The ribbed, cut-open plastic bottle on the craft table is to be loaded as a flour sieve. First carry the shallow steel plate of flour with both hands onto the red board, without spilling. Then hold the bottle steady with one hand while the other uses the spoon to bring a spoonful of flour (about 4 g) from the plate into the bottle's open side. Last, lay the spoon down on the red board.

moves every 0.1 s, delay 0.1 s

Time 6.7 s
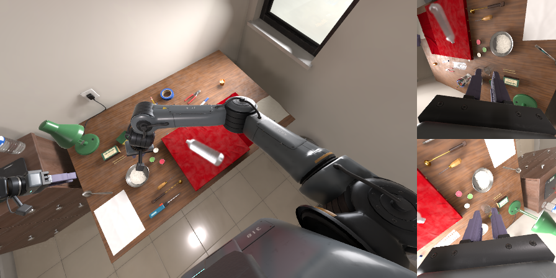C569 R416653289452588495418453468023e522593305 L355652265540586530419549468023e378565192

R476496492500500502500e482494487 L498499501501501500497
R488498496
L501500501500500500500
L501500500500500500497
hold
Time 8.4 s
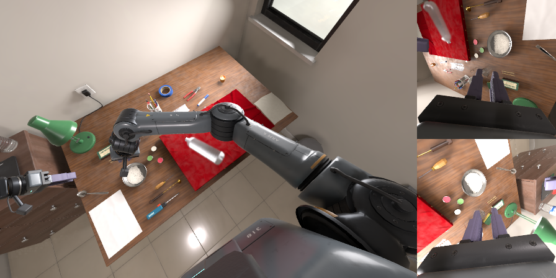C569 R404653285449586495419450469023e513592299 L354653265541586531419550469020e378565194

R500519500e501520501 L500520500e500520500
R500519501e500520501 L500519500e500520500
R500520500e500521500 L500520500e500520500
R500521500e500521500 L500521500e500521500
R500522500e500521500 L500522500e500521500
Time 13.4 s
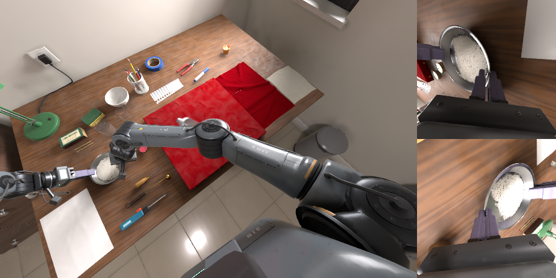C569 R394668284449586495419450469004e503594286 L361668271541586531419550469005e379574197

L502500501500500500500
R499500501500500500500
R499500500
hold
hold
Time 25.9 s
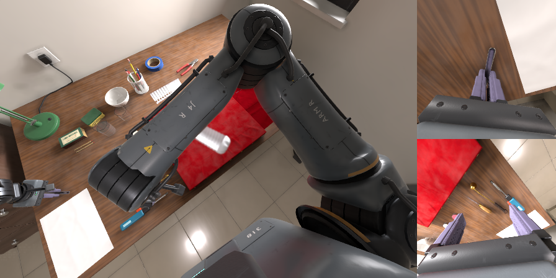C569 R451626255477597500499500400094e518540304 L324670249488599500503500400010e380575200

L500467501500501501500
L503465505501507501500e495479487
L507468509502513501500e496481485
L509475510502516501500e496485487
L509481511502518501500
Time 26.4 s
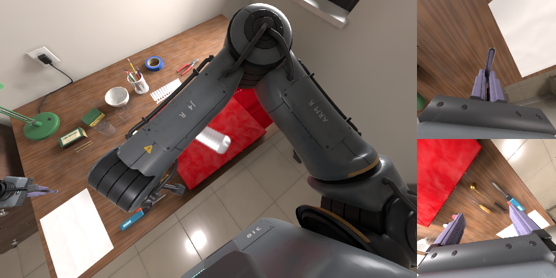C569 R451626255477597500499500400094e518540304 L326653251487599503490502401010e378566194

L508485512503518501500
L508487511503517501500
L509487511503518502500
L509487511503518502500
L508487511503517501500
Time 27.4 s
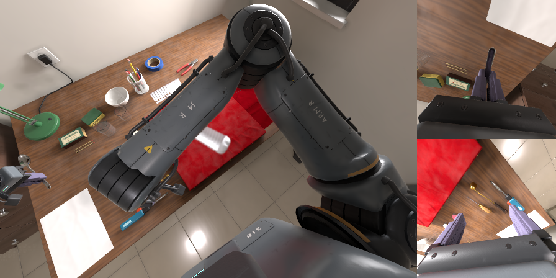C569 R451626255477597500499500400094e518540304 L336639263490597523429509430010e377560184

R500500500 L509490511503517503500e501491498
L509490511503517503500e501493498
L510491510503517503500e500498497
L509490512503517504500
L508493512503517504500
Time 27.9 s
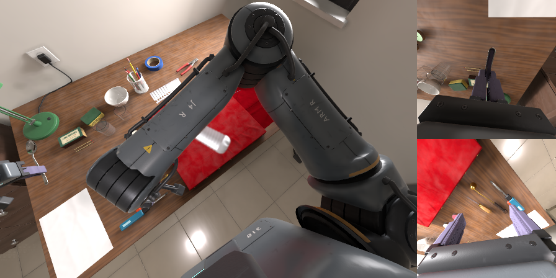C569 R451626255477597500499500400094e518540304 L341633269493595531410507457010e377556182

L510494511504517504500
L510494511504517504500
L509494511504517505500
L509495512504517505500
L509496511505516505500
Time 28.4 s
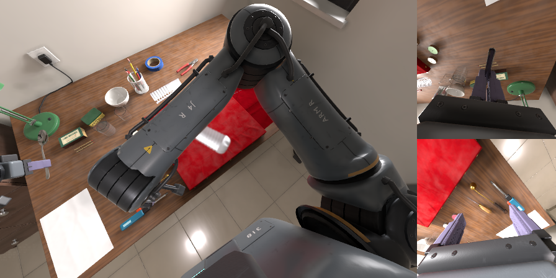C569 R451626255477597500499500400094e518540304 L346630276496592539401501489010e377556181

L509497511505516505500
L509497510504516505500
L509498511505516506500
L509499511505516506500
L509500510505516506500
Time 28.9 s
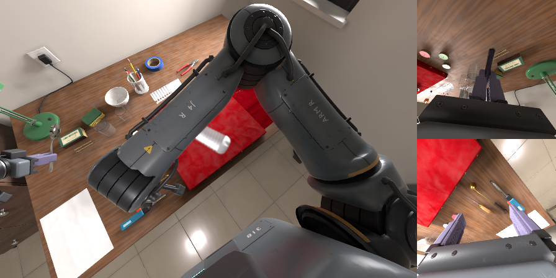C569 R451626255477597500499500400094e518540304 L351628282500588547402490520010e377556180

L509499510505516507500
L509499510505516507500e500498498
L510499511506515507500
L510498511506515507500
L509499511505515507500
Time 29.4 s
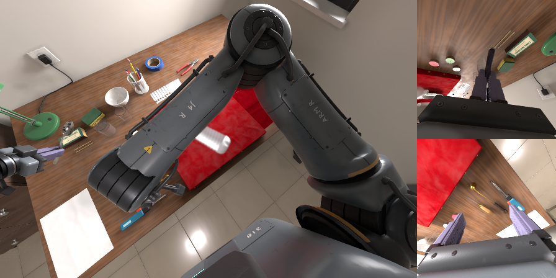C569 R451626255477597500499500400094e518540304 L356628287504583555415474546010e377557179

L509499511505515508500
L509499511506515508500
L510498511506515508500
L510498511506514508500
L510498511507514509500
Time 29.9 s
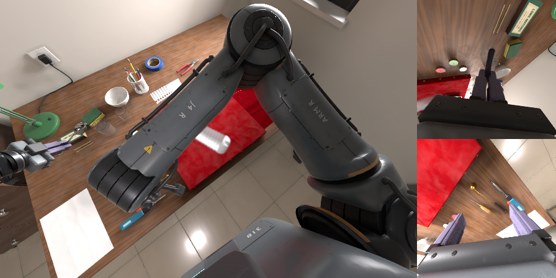C569 R451626255477597500499500400094e518540304 L361627294509578561436457564010e377557180

L509499511507514509500
L509498510506514509500
L509498510506514509500
L509498511507513509500e500499502
L509498511508513509500e500497501
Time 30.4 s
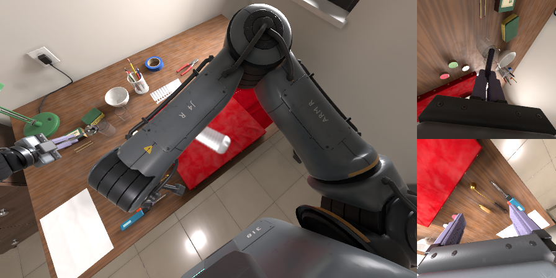C569 R451626255477597500499500400094e518540304 L367626300513572568464440571010e377558181

L509497510508513510500e500500501
L509498510507513510500
L510498510507513510500
L510498511508513510500
L509498510508513510500
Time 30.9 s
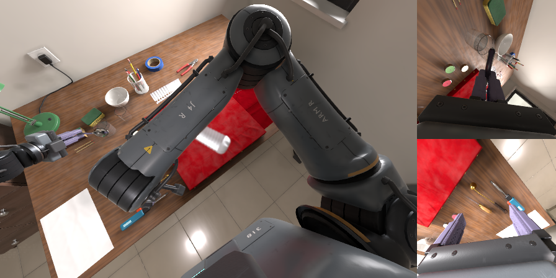C569 R451626255477597500499500400094e518540304 L372625305518565574494426567010e377559182

L509498510507512510500
L509497510507512510500
L510497510508513509500
L510498510508513509500
L509498510507512509500
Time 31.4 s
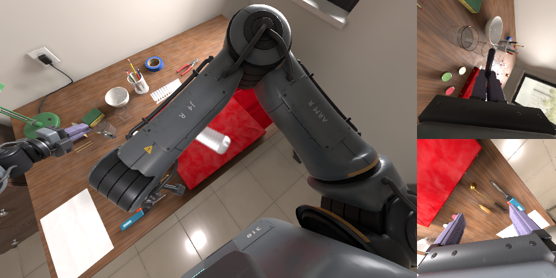C569 R451626255477597500499500400094e518540304 L377624311525558577524419553010e377560185

L507498508505509507500
L505498505504506505500
hold
hold
L500500500
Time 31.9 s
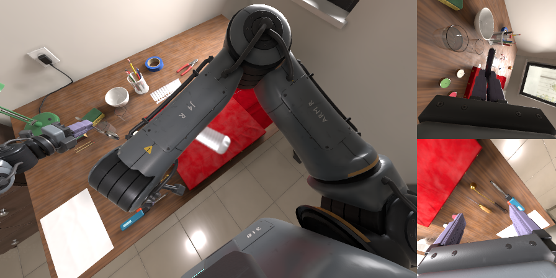C569 R451626255477597500499500400094e518540304 L380624314529555578538418543010e377560188

hold
B500500499
B501497492
B503491480
B506485465
B508479452
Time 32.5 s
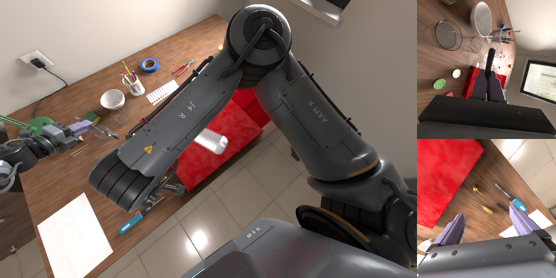C569 R451626254477597500499500400094e516540304 L380624313528555578538419544010e377560186

B508474441
B508470434
B509468430
B510468429
B510469430
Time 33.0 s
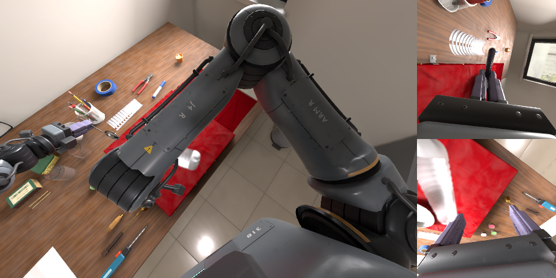C569 R451626255477597500499500400094e513540302 L380624314529555578538418544010e376560182

B509471435
B508475443
B506480454
B504486467
B503492481
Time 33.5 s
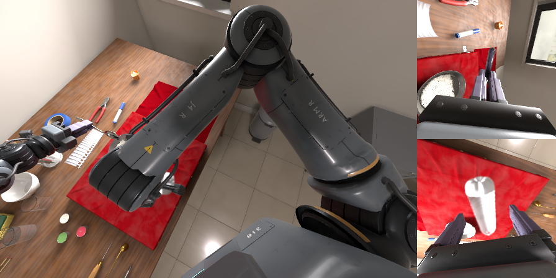C569 R451626255477597500499500400094e516540303 L380624314528555578538418544010e377560185

hold
hold
hold
hold
hold
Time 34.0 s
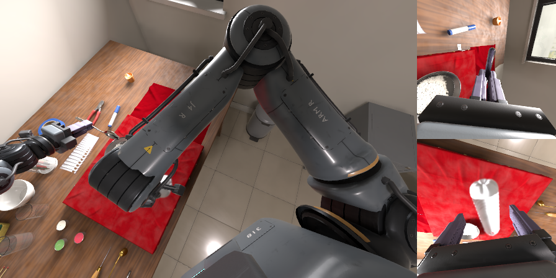C569 R451626255477597500499500400094e518540304 L380624314528555578538418544010e377560188

hold
hold
hold
R500505500500500502500 L500503500
R501512500500500504500 L500507500
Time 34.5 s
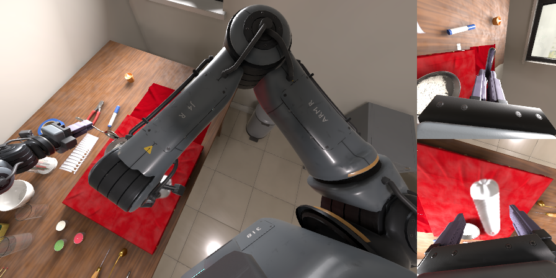C569 R451626255476597500499500400094e518540304 L380624314528555578538418544010e377560188

R502522500500501508500 L500513501
R502528499500502510500 L500518501
R501527500500501508500 L500522501
R500523500500500505500 L500523501
R500519500 L500524501
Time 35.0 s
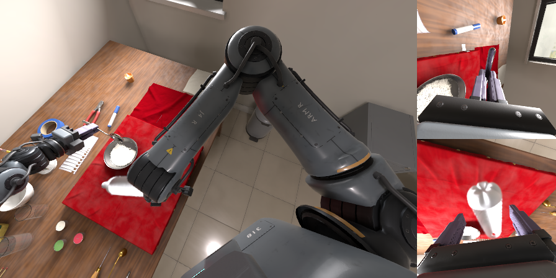C569 R451639255464593501497500400094e519549308 L380633314529555578538418544010e377564190

R500517500e498508500 L500524501
R500517500 L500523500500499499500
R500516500 L500520500
R500512500 L500514501
R500507500 L499508501
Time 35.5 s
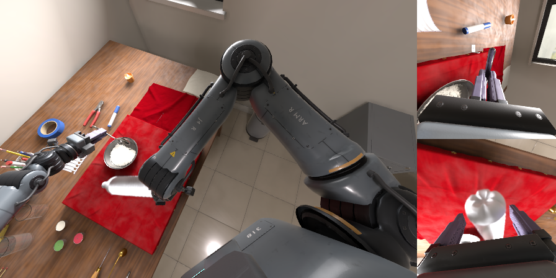C569 R451648255463593501497500400094e519555309 L380645315528555579537418544010e378570193

R500503500 L500504500
hold
L500500500
hold
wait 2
R500500500500500500497
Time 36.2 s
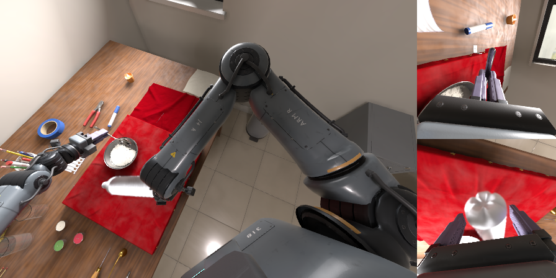C569 R451649255463593501497500400094e518557309 L380646315528555579537418544010e378572194

hold
R500500500500500500496
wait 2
R500500500500500500497
hold
R500500500500500500497
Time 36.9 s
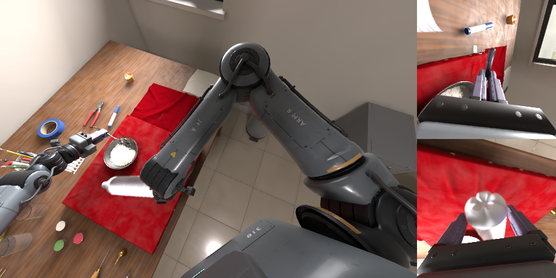C569 R451649255463593501497500400087e518557309 L380646315528555579537418544010e378572194

hold
hold
hold
R500500500500500500497
R500500500500500500496
hold
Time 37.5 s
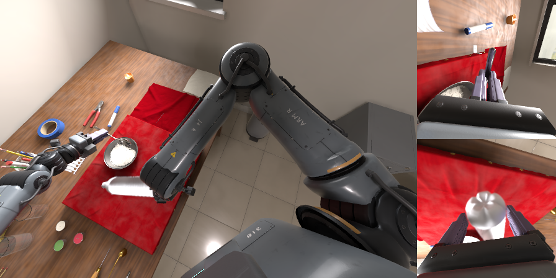C569 R451649255463593501497500400082e518557309 L380646315528555579537418544010e378572194

hold
L500512500500501501500
L499522501500501502500
L500520501
L500512500e502502504
L500506496
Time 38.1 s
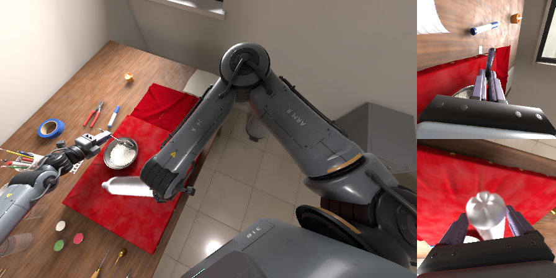C569 R451649255463593501497500400081e518557309 L380653315528555578539419543010e379575196

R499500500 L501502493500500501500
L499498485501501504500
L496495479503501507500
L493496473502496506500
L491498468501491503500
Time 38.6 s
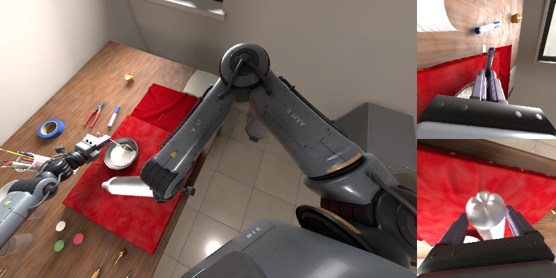C569 R451650255463593501497500400081e518557309 L379653309526555579543420542010e378573191

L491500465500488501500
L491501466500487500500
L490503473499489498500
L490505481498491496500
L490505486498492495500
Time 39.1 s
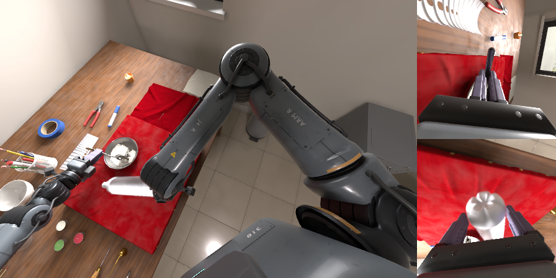C569 R451650255463593501497500400081e518557309 L374653292508556583534420550009e377572172

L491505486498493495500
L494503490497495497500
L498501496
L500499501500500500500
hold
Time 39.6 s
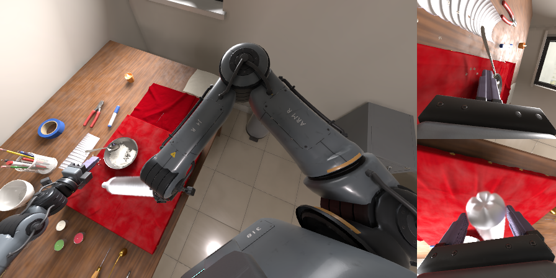C569 R451650255463593501497500400081e518557309 L370655286503559581524421556000e377572167

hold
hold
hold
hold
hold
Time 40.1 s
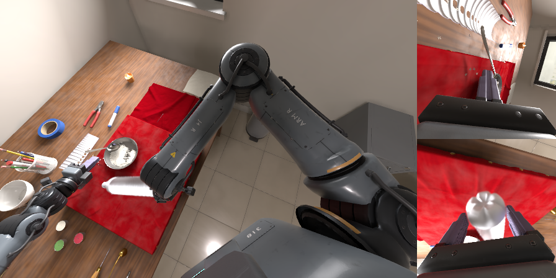C569 R451650255463593501497500400081e518557309 L370655286503558581524421556000e377572167

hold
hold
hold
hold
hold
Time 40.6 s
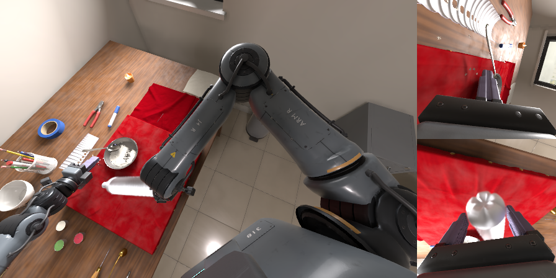C569 R451650255463593501497500400081e518557309 L370655286503558581524421556000e377572167

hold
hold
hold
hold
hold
